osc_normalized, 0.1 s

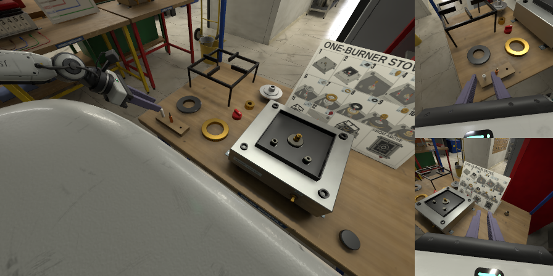R 456 -336 1113, 73 39 -56, 47 -88 0, 19. L 354 489 897, 61 -19 -76, -29 -96 1, 42. Base. Camera 127 46 1302, 46 37 -81, 63 -78 0

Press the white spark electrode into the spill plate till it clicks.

[0.000, 0.000, 0.000, 0.000, 0.000, 0.000, 0.70, 0.023, -0.017, -0.060, 0.000, 0.000, 0.000, 0.34, 0.000, 0.000, 0.000]
